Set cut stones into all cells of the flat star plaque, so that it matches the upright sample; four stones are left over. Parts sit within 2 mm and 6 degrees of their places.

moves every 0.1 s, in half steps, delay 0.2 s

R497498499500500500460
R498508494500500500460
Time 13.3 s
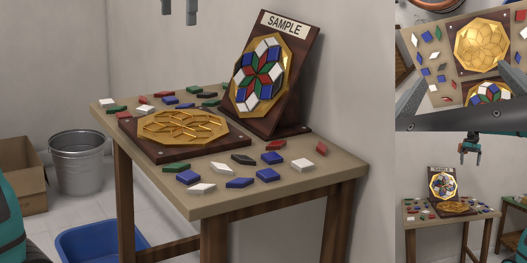C524 R492566553500600500452500588110

R497524488500498500460
R500550478500496500460
R499576468500494500469
R500602459500492500500
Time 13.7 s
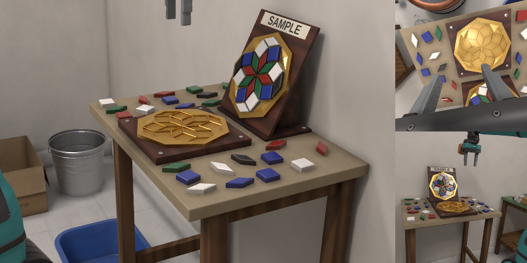C524 R491569552500600500452500588042

R499620451500490500500
R499630446502488499500
R498636444502488499500
R500638444502488499500
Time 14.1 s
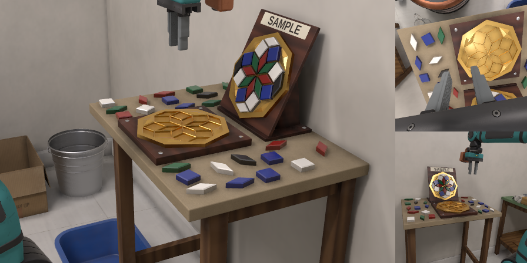C524 R492582547500600500449500586031

R498638444500488500500
R498638444499488498500
R499638446499488498500
R499636446499488498500
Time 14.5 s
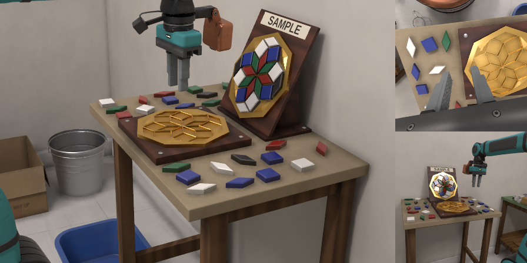C524 R492606538499600500443499582031

R499632451500488500500
R500618459500490500500
R499596468500492500500
R498566479
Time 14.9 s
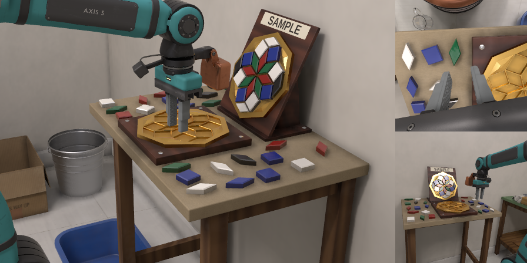C524 R492626530499600500438499578031

R497538488
hold
R498504496
hold
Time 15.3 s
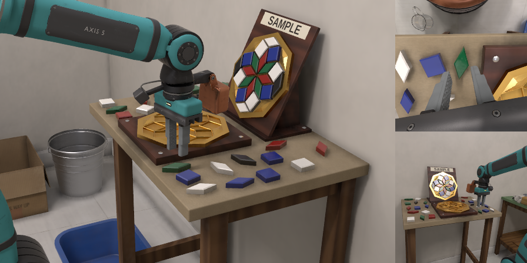C524 R492634528499600500436500577031

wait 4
R497496499
hold
hold
hold
R497502499
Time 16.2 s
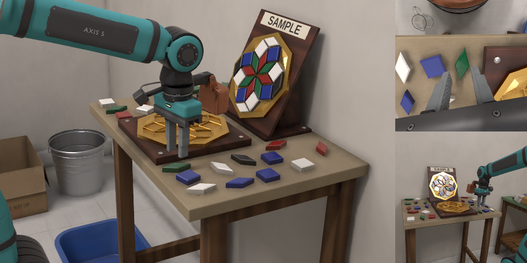C524 R492634528500600500436500577031

R498520501500496500500
R496540502500492500500
R496550502
R496548502
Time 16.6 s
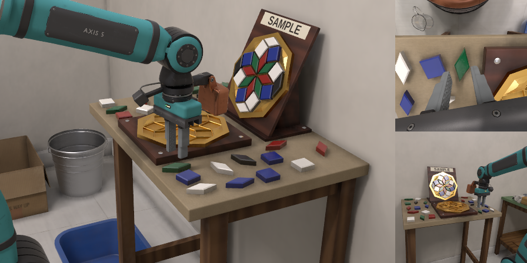C524 R492636528500600500435500576031

R497532499
hold
hold
hold
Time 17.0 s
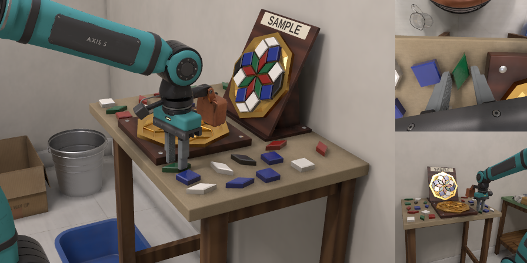C524 R491643528499600500433500575031

hold
R498498501500500500469
hold
hold
hold
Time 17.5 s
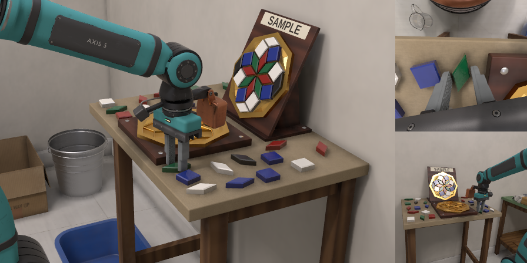C524 R491643528499600500433500575025

R499496498
R499482498
R498464501499498498500
R498438516499486498500
R496422536500472500500
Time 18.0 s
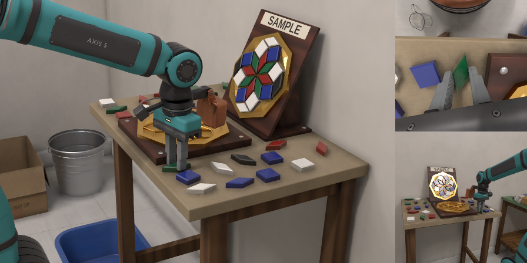C524 R491643528499600500433500575025

R497422569500450500500
R495436600501432502500
R496458623501420502500
R495478637501414502500
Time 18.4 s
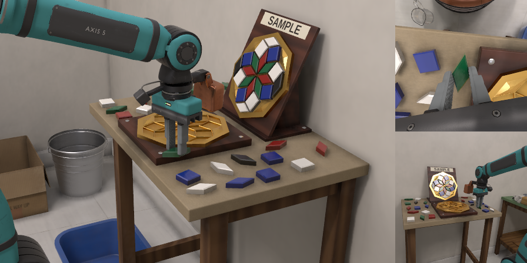C524 R491633532500600500426500567025

R493494638501412502500
R493506631503414501500
R492514610503424501500
R494520583503438501500
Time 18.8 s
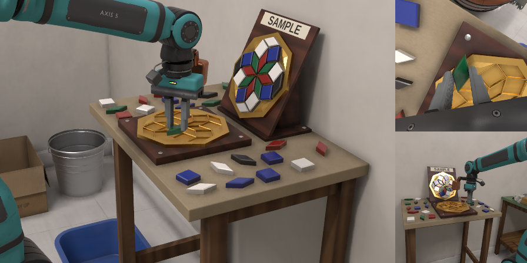C524 R491628553500600499403500526025

R496516552503458501500
hold
hold
R499502503
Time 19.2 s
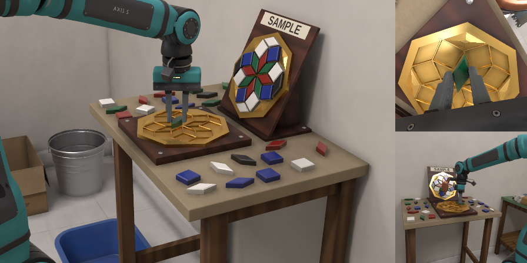C524 R490631566500600499400500494025

hold
hold
hold
hold
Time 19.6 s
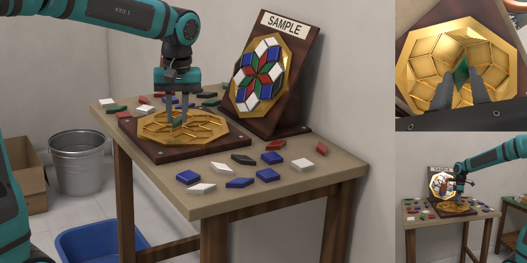C524 R490631566499600500400499492025

R500510500
R500522500
R500532500
R500532500
hold
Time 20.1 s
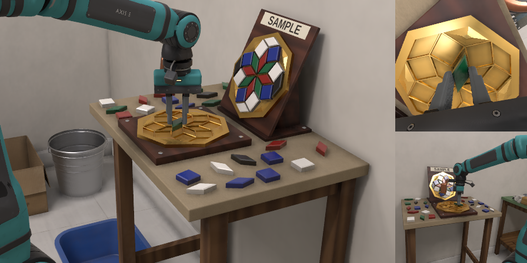C524 R491634567499600500400499492025

hold
hold
R497500499
hold
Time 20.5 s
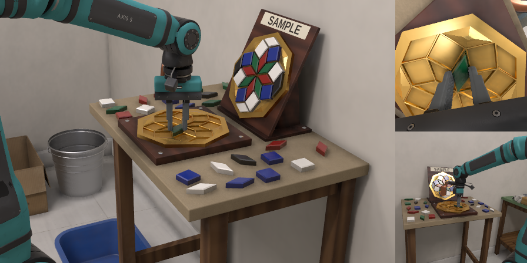C524 R491637567500600500400500492025

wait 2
R499500498500502500510
R499500498500502500506
hold
R499498498500500500500
R499494498
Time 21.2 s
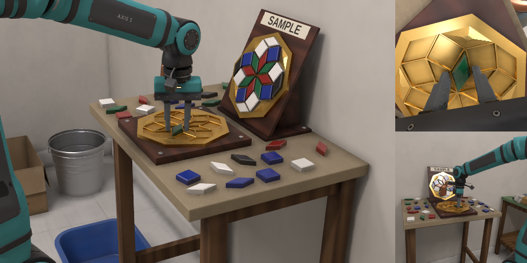C524 R491637567499600500400499492031

R501480497
R509466492500498500500
R537460474500490500500
R567462452500480500500
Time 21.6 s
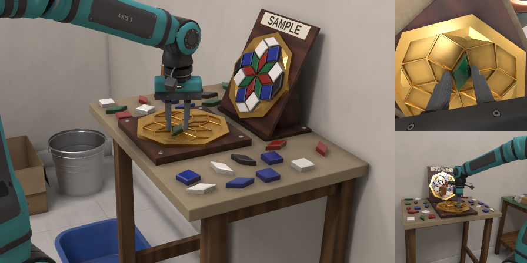C524 R491636566499600500400499492031

R595474432500470500500
R612484420500462500500
R622492414501458497500
R625496410499456498500
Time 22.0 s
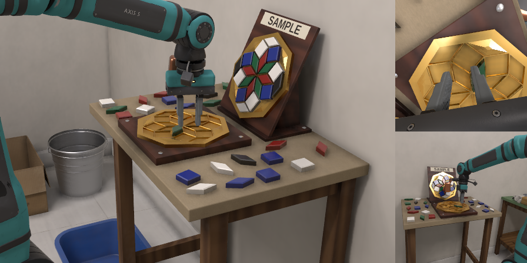C524 R502631559499600500402499480031

R623504411499456498500
R616508416499456498500
R597518431499462498500
R573524447499468498500
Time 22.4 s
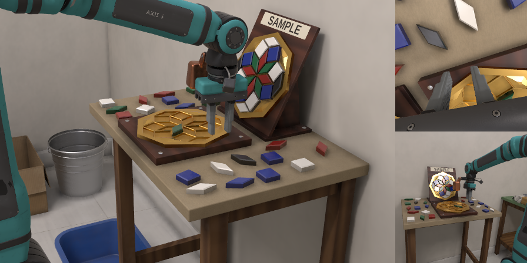C524 R520631546499600500409499459031

R544522466
R523514482
hold
hold
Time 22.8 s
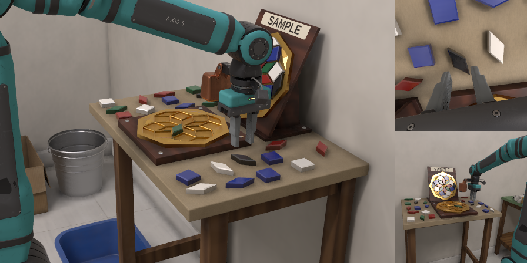C524 R529635539499600500415500447031

hold
hold
R502518499500494500500
R504538498500490500500
R504550498500490500500
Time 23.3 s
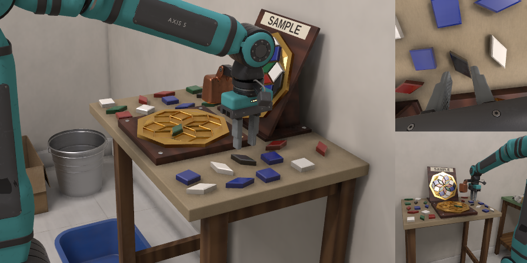C524 R530635539500600500416500446031

R501548497
R499532498
hold
hold
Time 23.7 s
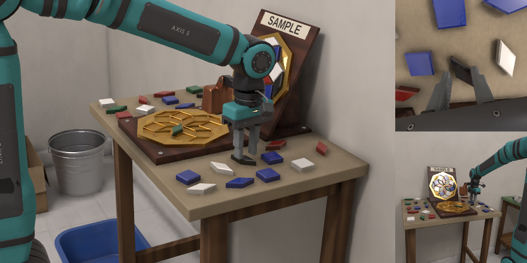C524 R530642539500600500418500443031

hold
hold
R500498500500500500469
hold
hold
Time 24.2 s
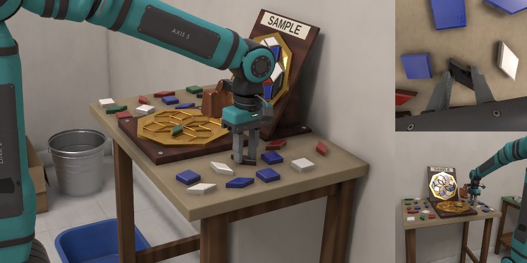C524 R530643539500600500418500442031

hold
R497494499
R497480499
R496460500500496500500
R486438508500482500500
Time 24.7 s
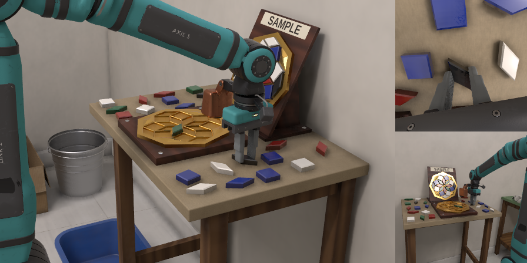C524 R531643539500600500418500442025

R474424515500466500500
R453428528500442500500
R438438537500424500500
R424458545500410500500
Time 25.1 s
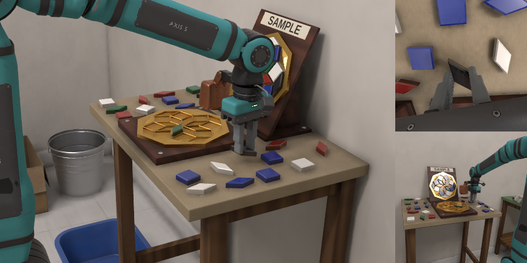C524 R529635540500600500424500435025

R415476551500404500500
R412492555500402500500
R412502555501404502500
R420512547501416502500
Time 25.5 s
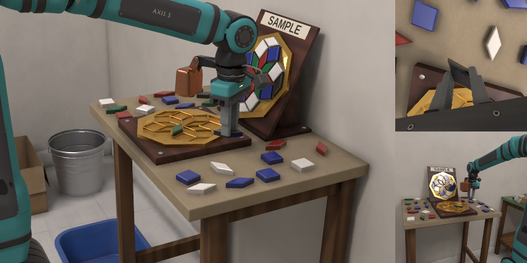C524 R518629547500600499460500408025

R434518539501434502500
R456516525500456500500
hold
R489504505
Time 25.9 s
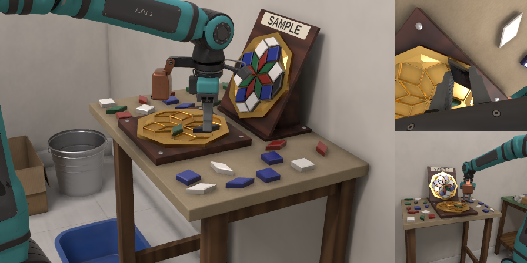C524 R507631554500600499501499400025

hold
hold
hold
R499510498
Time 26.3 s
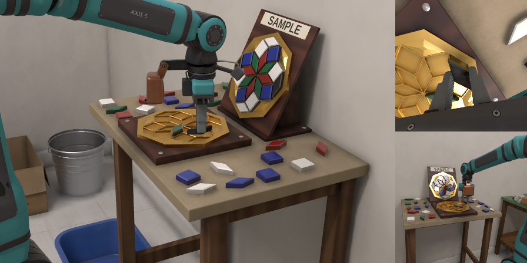C524 R505632555500600499508499400025

R499524498501500502500
R499532498
R499532498
hold
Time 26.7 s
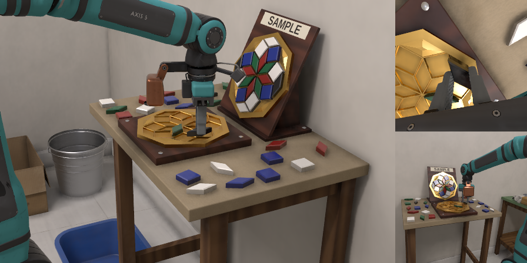C524 R505634555500600499508499400025

R497512499
hold
hold
hold
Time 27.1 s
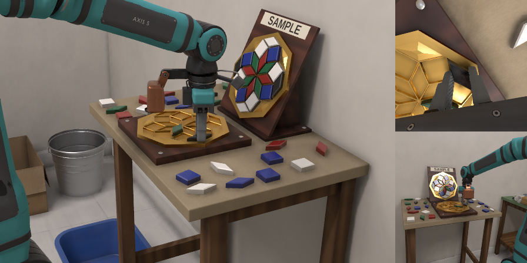C524 R505637555500600500508500400025

hold
R500498500500500500510
R500498500500500500506
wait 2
R497496499
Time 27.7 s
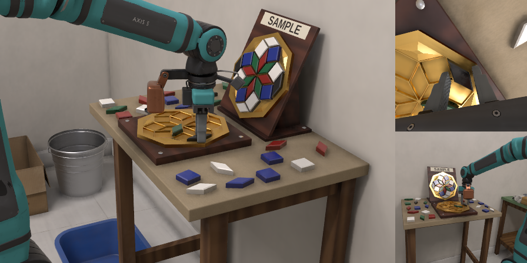C524 R505637555500600500508500400031

R498484496
R501470491500502500500
R513462469500512500500
R527462441500522500500
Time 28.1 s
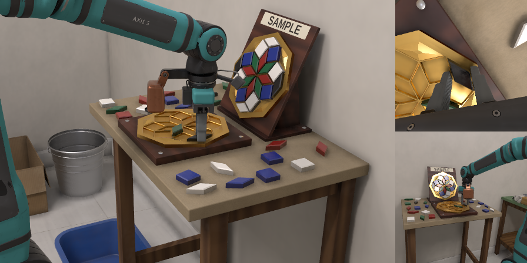C524 R505636555500600499508500400031

R541472411500536500500
R549482390500544500500
R551496385499550498500
R548506388499550498500
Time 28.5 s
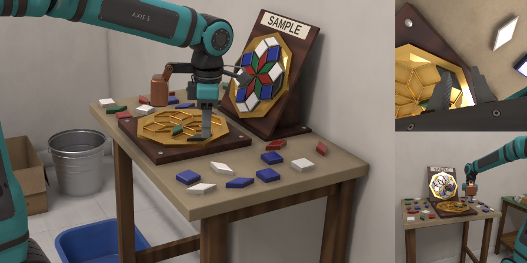C524 R510631545499600500494500400031

R542516409499546498500
R531522430499538498500
R519520457499526498500
hold
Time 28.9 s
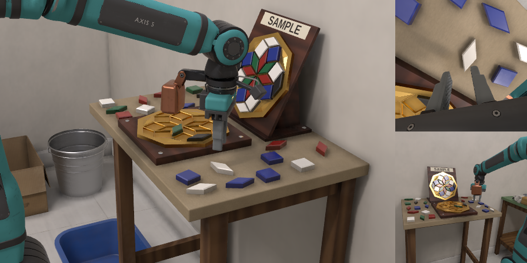C524 R516633530500600500471500404031

hold
hold
R499498498500502500500
hold
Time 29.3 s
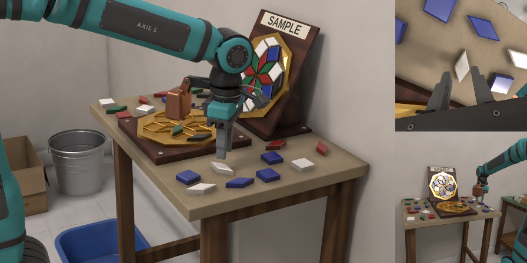C524 R518635528500600500465500406031

R497502499
R494518500500498500500
R490538502
R490548502
R492546501500498500500
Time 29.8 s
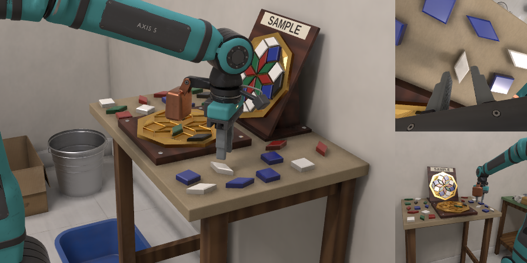C524 R517636527500600500464500407031

R496532500
hold
hold
hold
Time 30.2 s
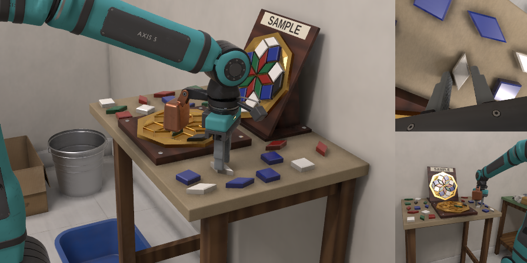C524 R517643528500600500465500406031

hold
hold
R498498501500500500469
hold
hold
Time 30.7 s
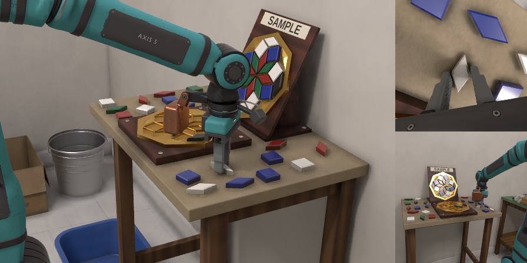C524 R517643528500600500465500406030

hold
R499486498
R499468498
R499442513500502500500
R497420538500506500500
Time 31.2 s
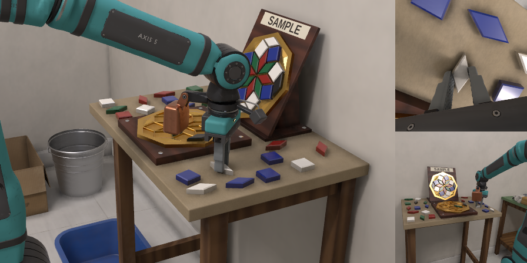C524 R517643528500600500465500406025

R494416574500512500500
R492432610500518500500
R492456636500524500500
R491476654500526500500
